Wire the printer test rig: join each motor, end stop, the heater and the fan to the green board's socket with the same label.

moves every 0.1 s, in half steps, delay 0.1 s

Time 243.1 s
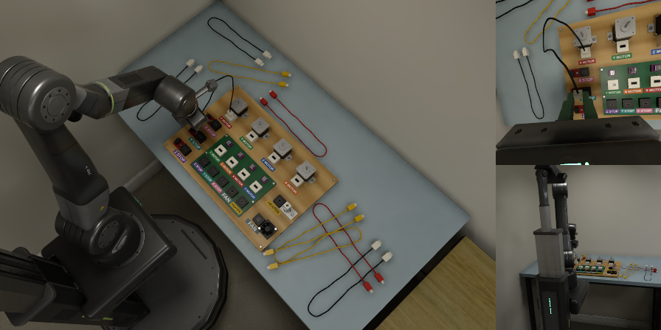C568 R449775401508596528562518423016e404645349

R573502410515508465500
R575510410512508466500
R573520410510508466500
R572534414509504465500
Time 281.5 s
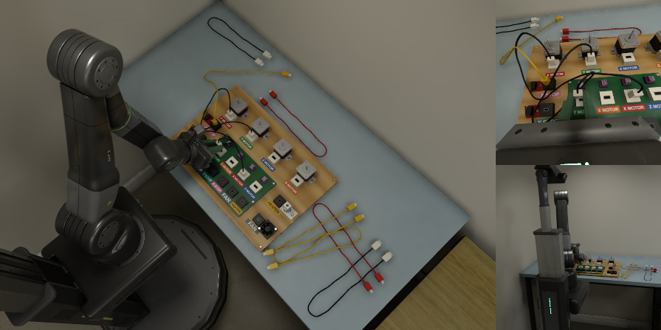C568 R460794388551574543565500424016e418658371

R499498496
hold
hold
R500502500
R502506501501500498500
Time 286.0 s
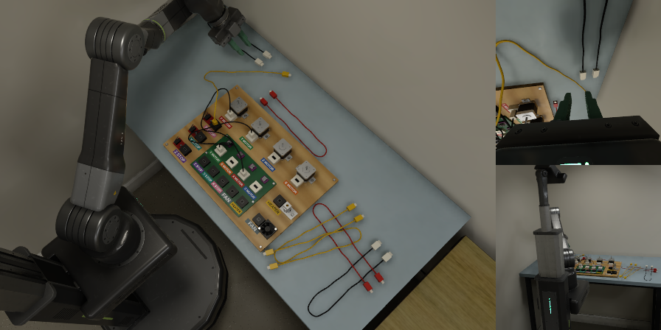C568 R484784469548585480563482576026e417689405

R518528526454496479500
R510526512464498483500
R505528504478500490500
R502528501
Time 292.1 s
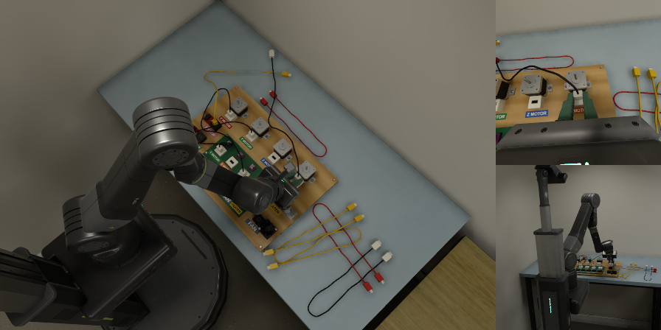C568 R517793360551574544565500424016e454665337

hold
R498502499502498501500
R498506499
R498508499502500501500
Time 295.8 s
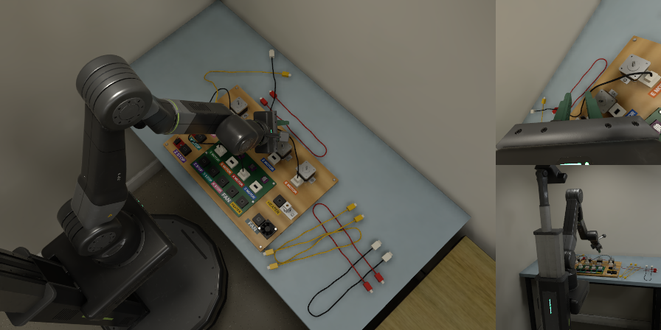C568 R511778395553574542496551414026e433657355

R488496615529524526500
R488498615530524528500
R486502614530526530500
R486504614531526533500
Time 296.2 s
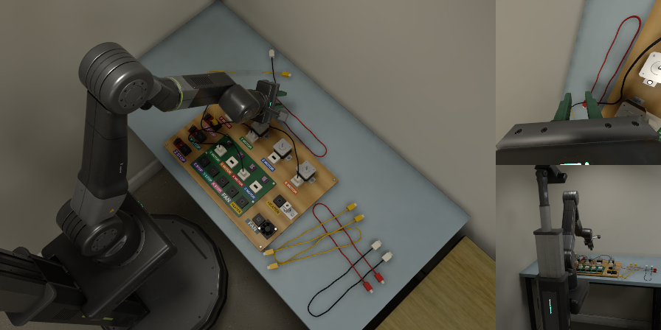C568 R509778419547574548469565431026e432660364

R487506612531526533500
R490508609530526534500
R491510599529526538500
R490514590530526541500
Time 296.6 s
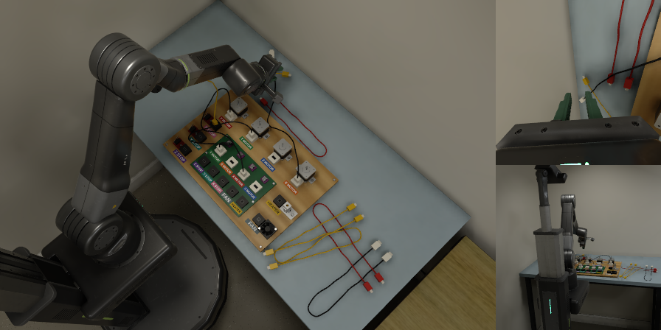C568 R507780444539573556440566455026e433667375

R492516580528526540500
R493520572525526541500
R493522561525526543500
R492524550522524544500
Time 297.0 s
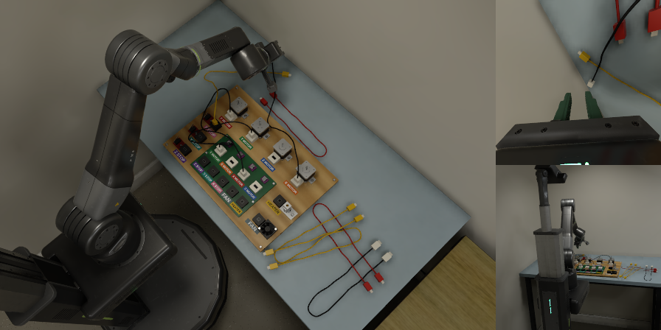C568 R505784462529572563415550482026e437675382

R494526540521524546500
R495530532520524545500
R496528522517522540500
R497526514513518535500
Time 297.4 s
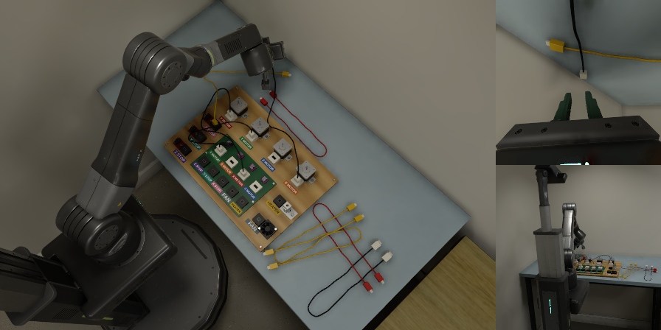C568 R504790472517569570402519505026e442684387

R497526508508512524500
R497528503502506511500
R498524499
hold
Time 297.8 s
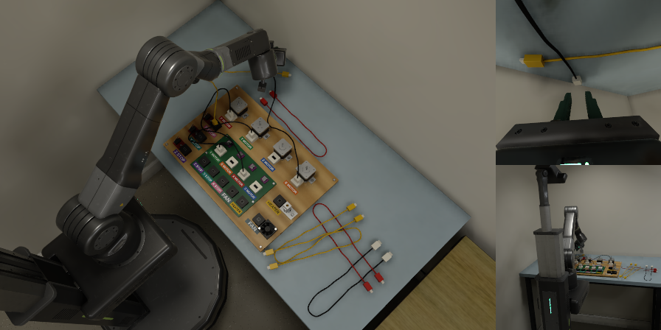C568 R503796475511568573401500515026e446689388

hold
hold
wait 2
R499498497499500502500
hold
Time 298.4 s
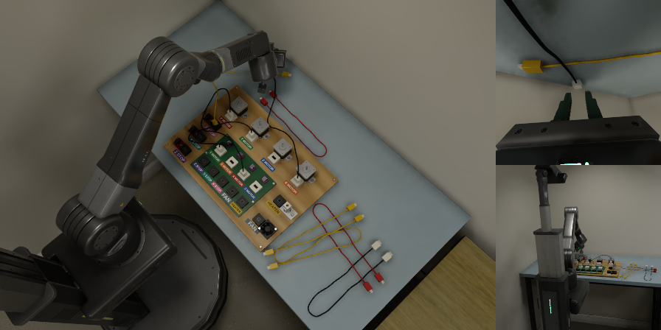C568 R503798475511568573401500515026e447690389

R501500498
hold
hold
R501514504501498498500
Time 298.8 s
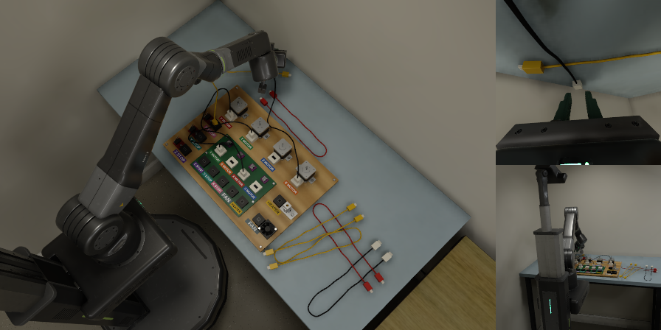C568 R503798475511568572401499515026e447690389

R500528511
R500528511
R501516504
R498506499
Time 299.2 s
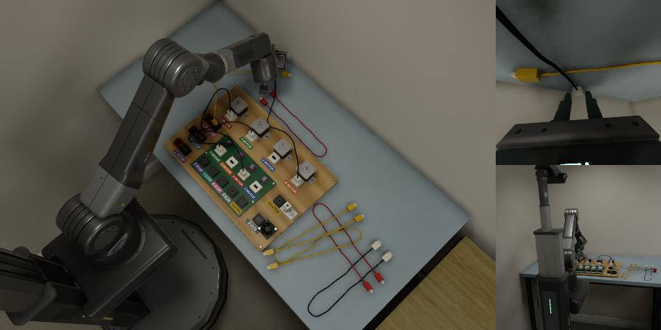C568 R504803477511568572401500514026e448694391

hold
hold
R501500498500500500474
hold
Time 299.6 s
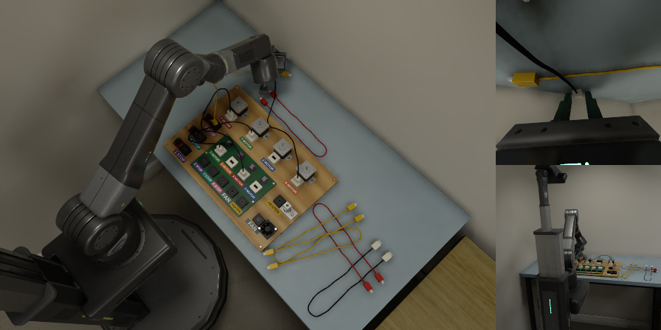C568 R504804477511568573401500515026e448695391

hold
R498496499
hold
hold
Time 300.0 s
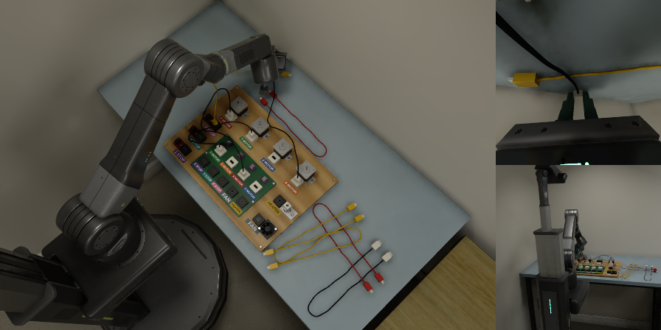C568 R504804477511568573401500515016e449695391

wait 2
R499478497501500496500
R498458495503498492500
R497450490499490480500
R497454484493484466500
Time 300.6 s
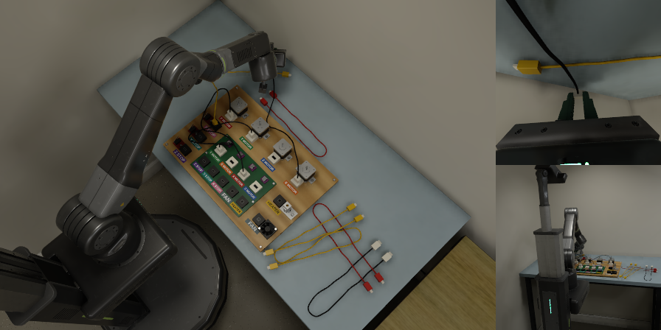C568 R503798476513567573401504513016e447692390

R494454476489480455500
R491452467486478452500
R487454455482476451500
R485460443479476452500
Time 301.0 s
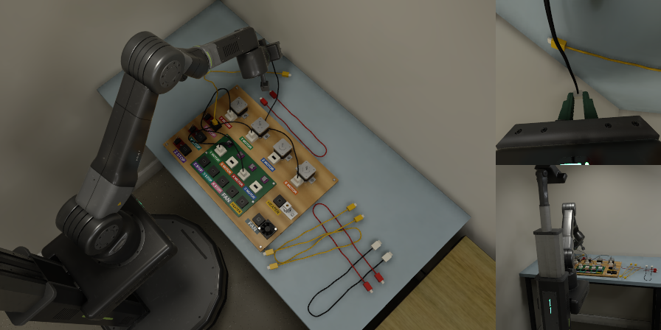C568 R502789470524567570407537496016e441682386

R478464432479474454500
R475468423476474455500
R470474412473474456500
R466478407473474458500
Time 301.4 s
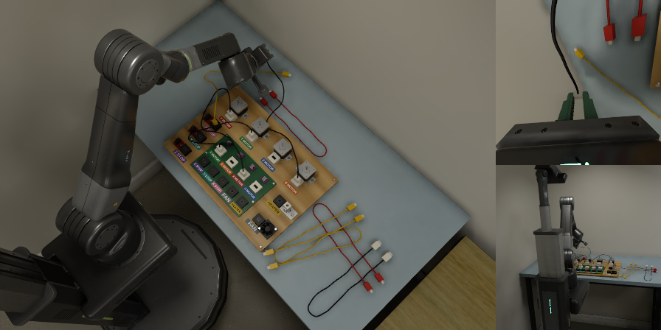C568 R498781455535568564429564471016e433670379

R465482398470474459500
R463488393469472461500
R461492390469472463500
R460496387469472463500
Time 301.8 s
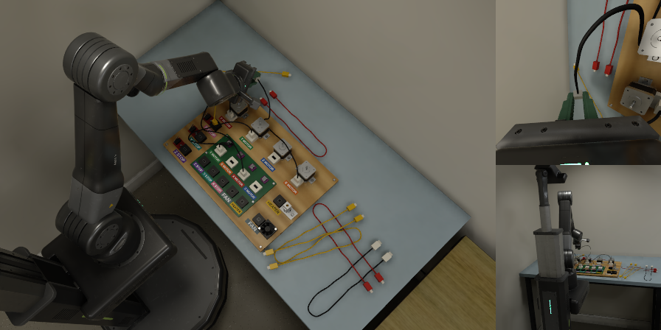C568 R490777434543570557459572444016e424660369

R460500387468470465500
R460504387467470467500
R463508391467470469500
R464512393465468468500
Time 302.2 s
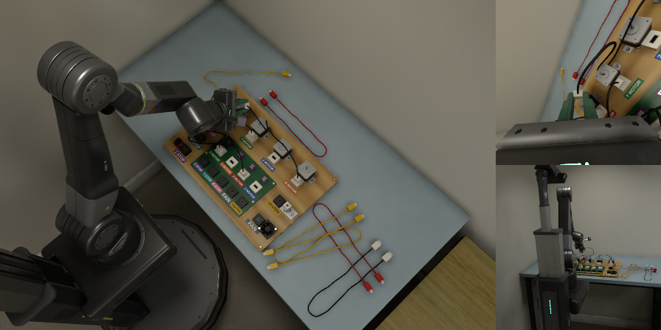C568 R481777410549570552493562422016e418653360

R466514400465466468500
R467516409466466471500
R471522421465464472500
R475524433465464472500
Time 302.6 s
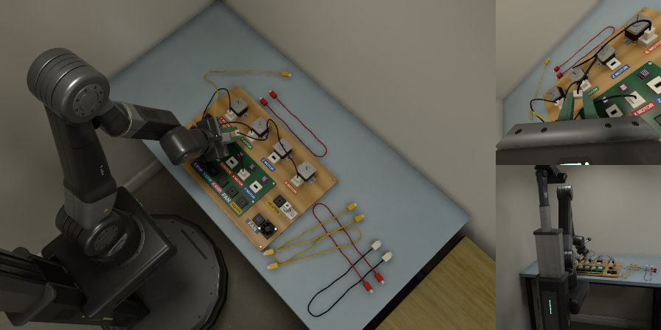C568 R474780389553571547527538412016e416650354

R479528446467462475500
R482532455468462478500
R488532470473466480500
R491528484478472484500
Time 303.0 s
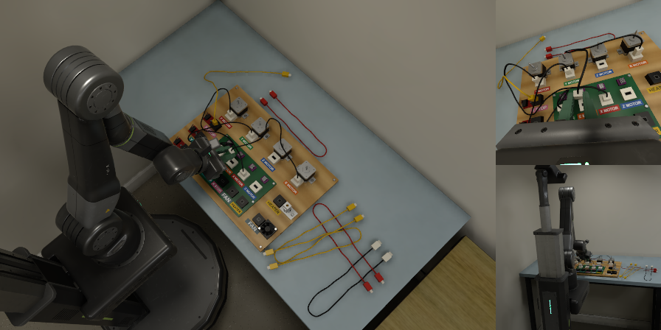C568 R470787378553572544556509418016e421653357

R495528490486482493500
R496528492491494501500
R499518497
R498506499499500502500
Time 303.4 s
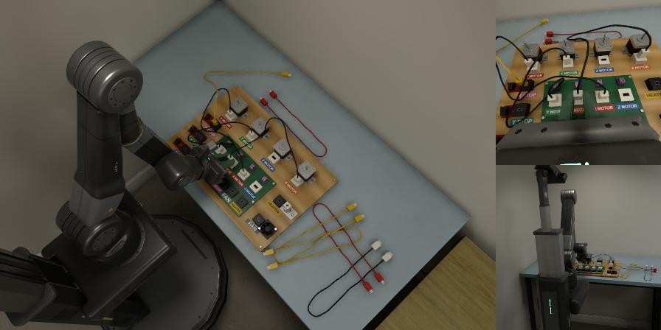C568 R469793377551574543565499424016e427658363

hold
hold
R500502500501500498500
R500504500
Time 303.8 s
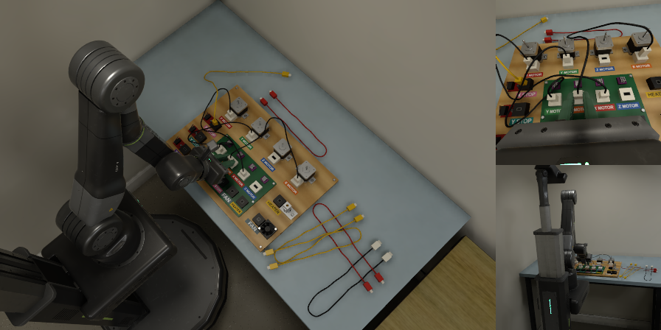C568 R469793376551574543565499424016e428658363

R500508500501500498500
R498508499
R498510499
R500512500
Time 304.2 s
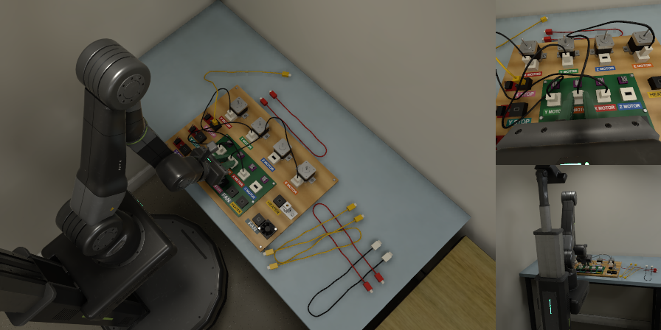C568 R469795377552574543565499424016e430660366

R500518500
R500522500
hold
hold
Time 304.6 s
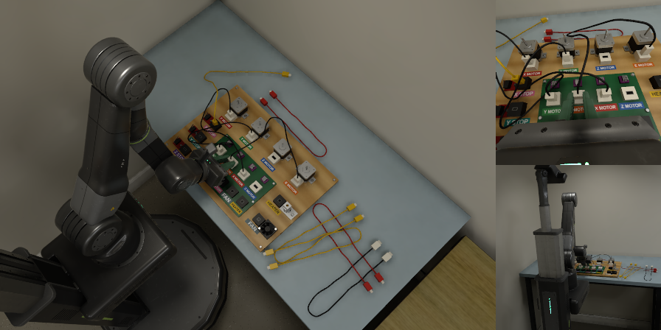C568 R469797377553572544565499424016e433663369

hold
R501504498
R501498498
R501496498
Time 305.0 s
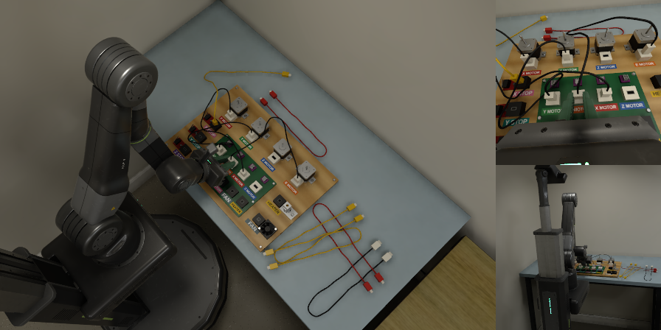C568 R469797377552573544565499424016e433663369

hold
hold
R498498499
hold
hold
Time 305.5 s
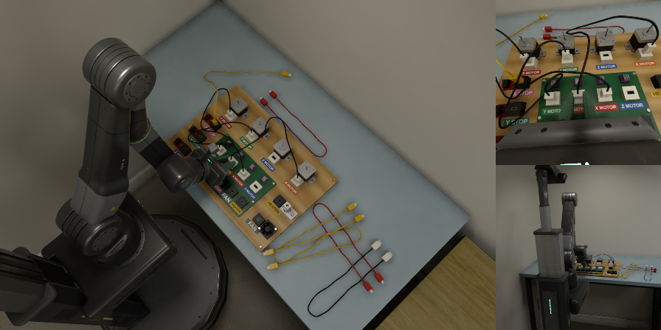C568 R469797377552574543565499424016e432662368

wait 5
R498498499500500500514
hold
hold
hold
hold
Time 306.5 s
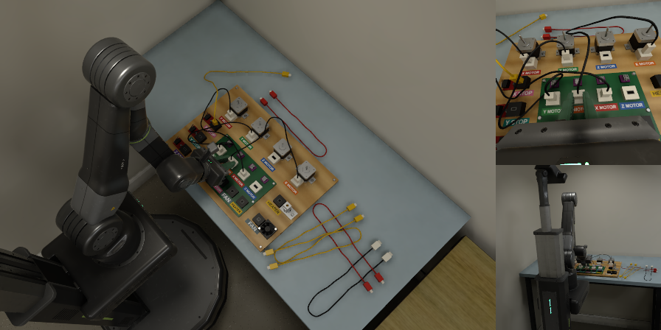C568 R469797377552574543565499424022e432662368

hold
R499496497
R497478497501496496500
R494458498499490496500
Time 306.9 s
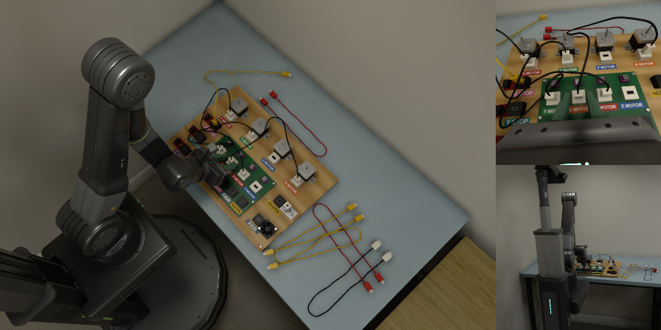C568 R469796377552574543565499424030e432662368

R493450506491476495500
R496454518483462494500
R503458533476454489500
R511464545473452488497
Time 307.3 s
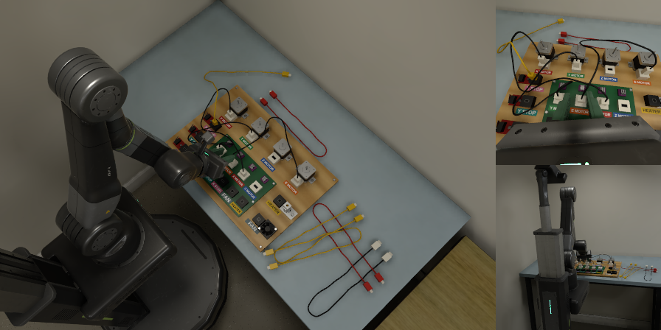C568 R468786379546575547580489440030e423653356

R519470558471452485500
R527474567471452485500
R529480577469452485500
R534486581468454482500
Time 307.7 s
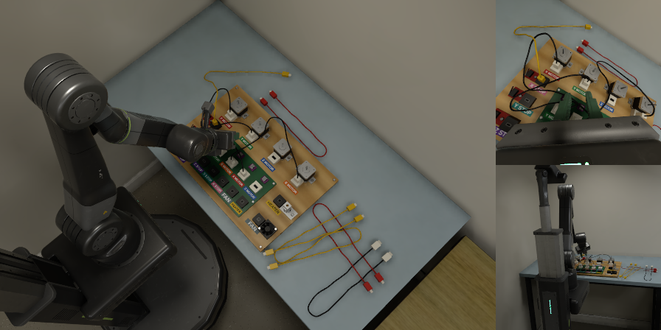C568 R473780392537581545593471477027e416649351

R538490588468456482500
R541492592467458479500
R543494592465458479500
R545498593465460479500
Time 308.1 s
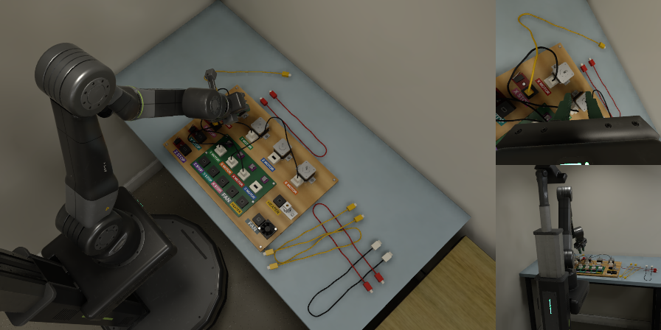C568 R481778412536586536588456517027e417652358

R547500594464462476500
R549504594462464475500
R548506590460466475500
R546508585458468474500
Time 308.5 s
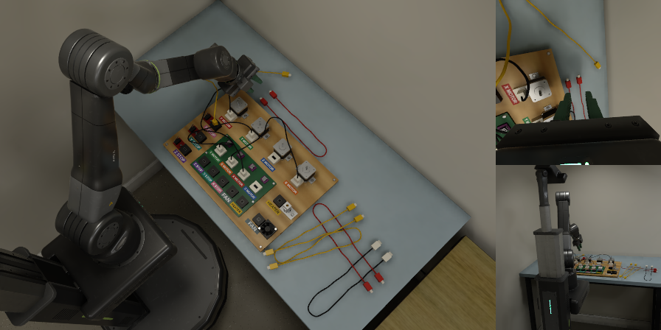C568 R491779433542588522570453554027e421660373

R542512577458470474500
R538516569456474473500
R536520558455476473500
R532522548455478473500
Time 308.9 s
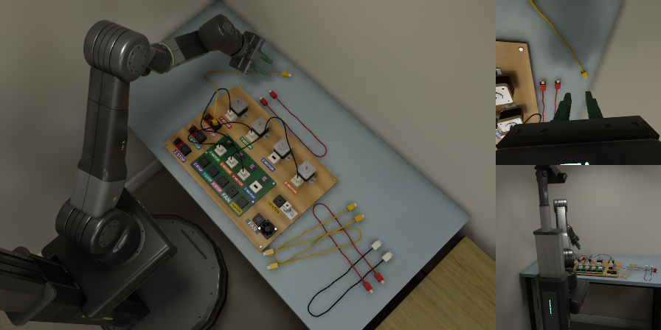C568 R501782449556583503547465581027e425674389

R526524535452482474500
R519526524452484474500
R513524516459488479500
R509522505468492484500
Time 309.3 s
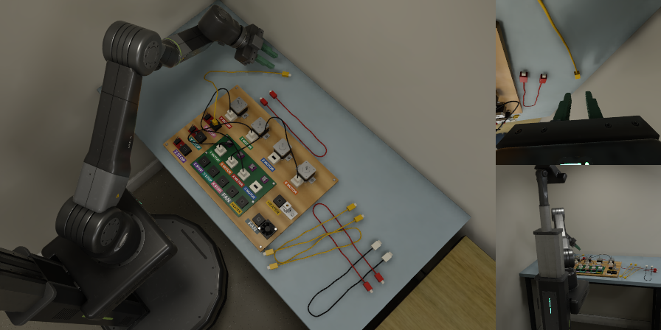C568 R506788457572568485531489595027e426691403

R504524499480496491500
R502526501492498497500
R500516500498500499500
hold
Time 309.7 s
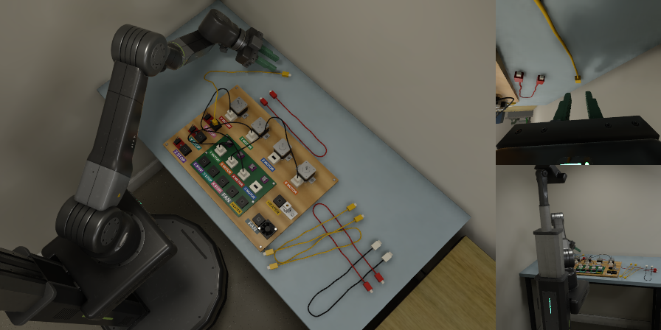C568 R507794458576562478528500596027e427700409

hold
hold
R513508494
R525516490
R529518489502500501500
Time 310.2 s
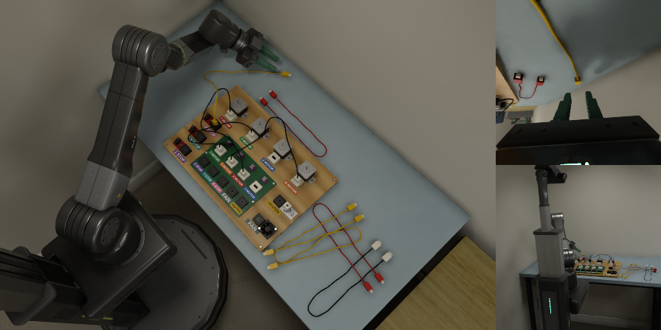C568 R507794458576561478528500596027e427702409

R525516490
R521524490
R515532493
R510528495
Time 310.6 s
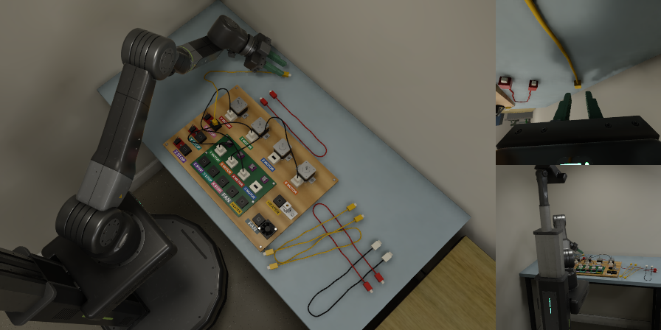C568 R513799456576562478528500596027e431706409

R505516498
R501508498
hold
hold
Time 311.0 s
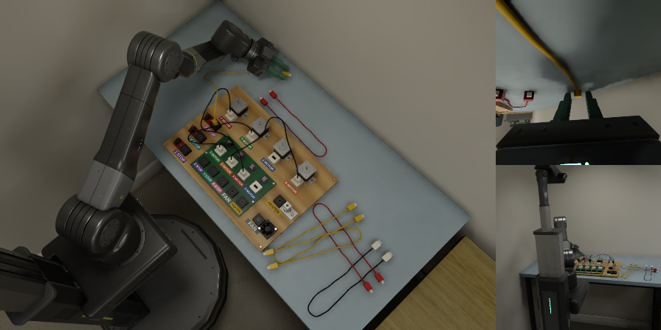C568 R515804456576562478528500596027e433709410

R499498497500500500473
hold
hold
hold
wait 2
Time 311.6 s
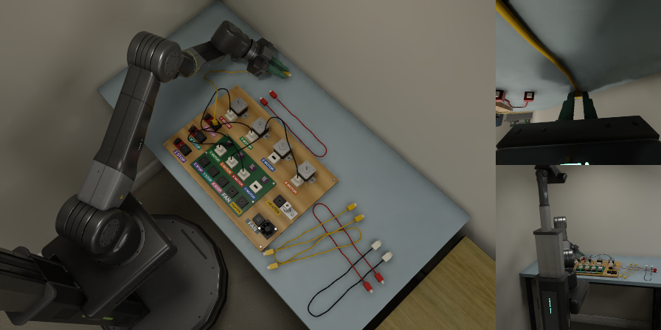C568 R514804456576562478528500596013e433709410

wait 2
R499476496502500501500
R498454495508500501500
R493448491523504508500
R488452485537510516500
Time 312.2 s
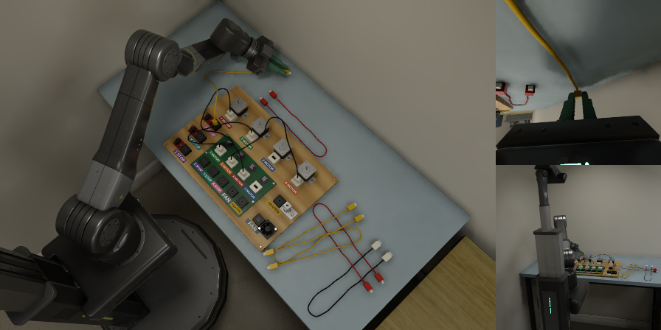C568 R514799455575562480528497596013e432705408

R482452474546514519500
R474452465551516523500
R465454449551520525500
R459458436550522527500
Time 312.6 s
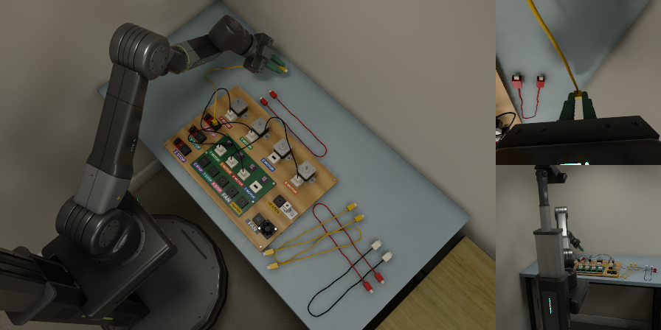C568 R510789451565576496539472588013e431686397

R452466423547526528500
R448470411545528527500
R444476403542530526500
R441480400537530526500
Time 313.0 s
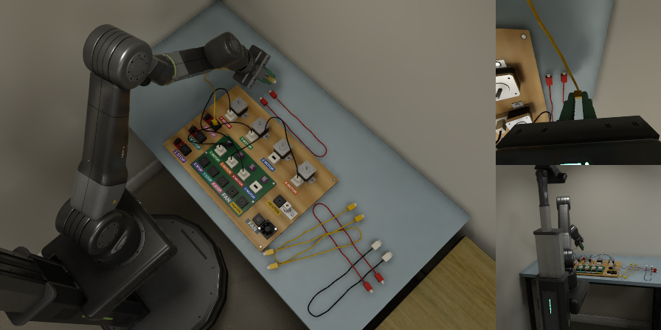C568 R501782435550586515561453564013e427667379

R441486400536532524500
R442490398534536523500
R442496396534538523500
R444498397533538521500
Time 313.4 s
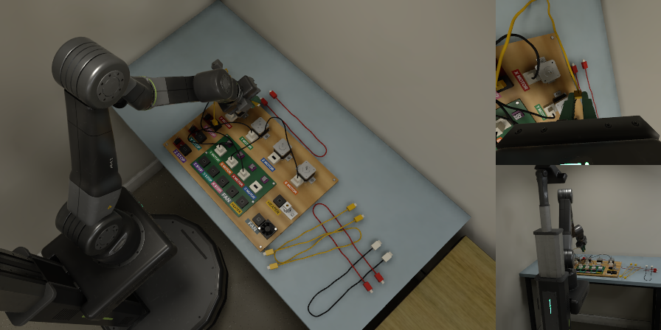C568 R488778413539587529582453533013e421655362

R444500397531540520500
R443504398531544520500
R446508404532546518500
R450512409532546518500
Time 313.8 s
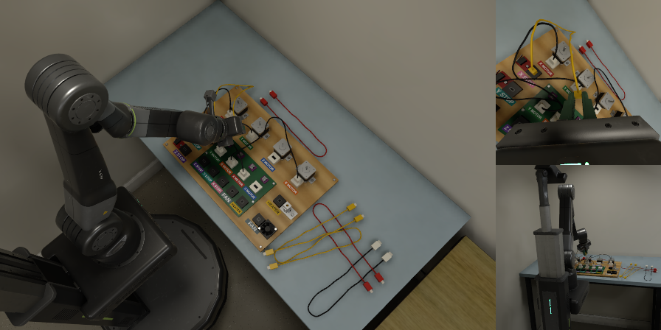C568 R476778390537585539593463494013e416648349

R456516416530548517500
R462520422528550517500
R469526433526550516500
R474530444525548513500
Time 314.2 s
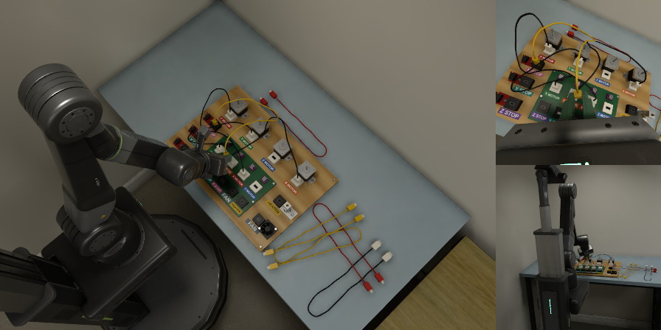C568 R467782372541580544587481454013e416647344

R481534459521544512500
R488534474516536510500
R494534487508522507500
R496532492500508506500
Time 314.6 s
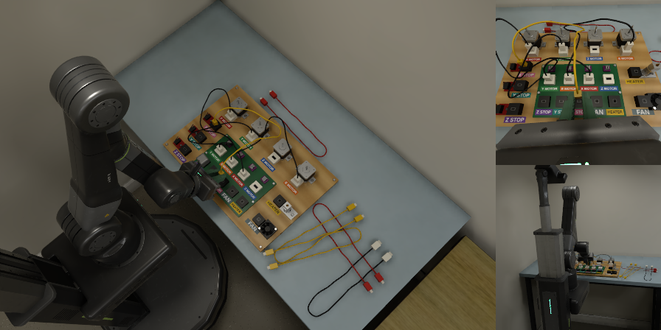C568 R463789362548577542568498427013e426653352

R497520497
R498506499499500502500
hold
hold
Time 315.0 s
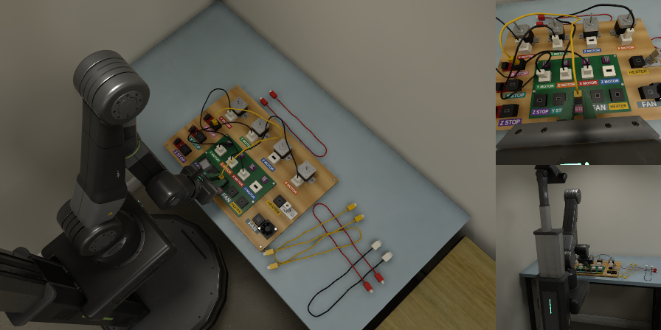C568 R462793362547579540565500424013e431657357

hold
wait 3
R499504502
R499508502
R499510502
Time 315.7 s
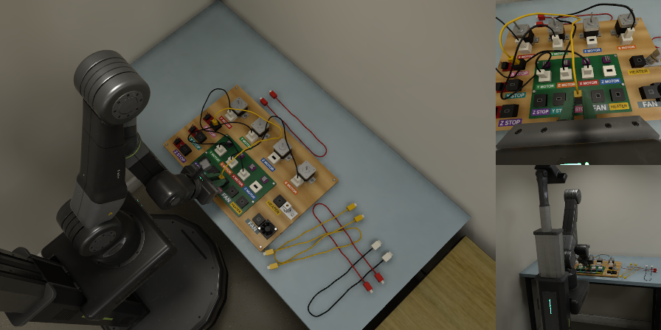C568 R462794362547579540565500424013e432657357

R498510499502502501500
R498512499
R498514499500500500500
R498518499
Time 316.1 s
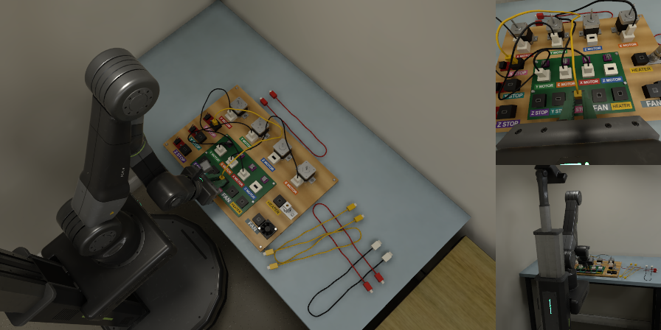C568 R462796362548578541565500424013e435660360

R500520500
R500518500
hold
hold
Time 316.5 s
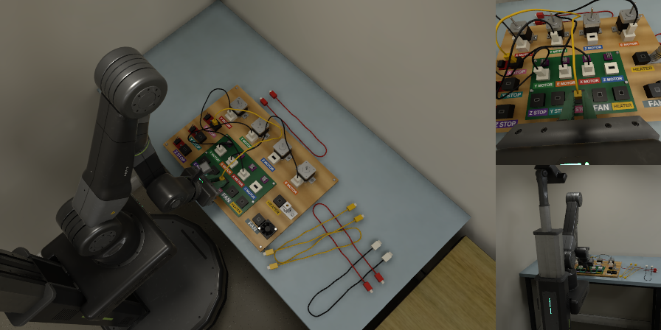C568 R462797362548577541565500424013e438663362

R500506500
R500498500
hold
hold
